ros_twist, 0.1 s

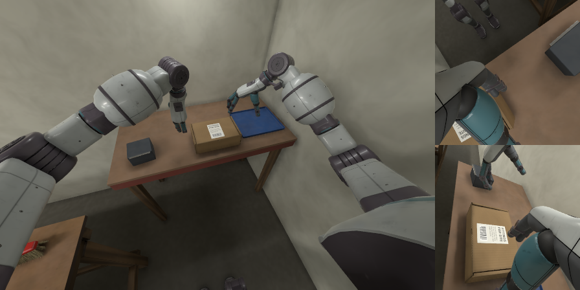R 705 -327 219, 0 0 -100, 52 86 0, 119, tips 21 -14 152, 30 128 154, 6 130 155. L 773 -5 210, 71 0 -70, 70 -1 71, 119, tips 22 14 152, 30 -130 154, 5 -130 155. Base. Camera 143 -22 664, 64 -19 -75, -28 -96 0

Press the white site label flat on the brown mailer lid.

finished: true
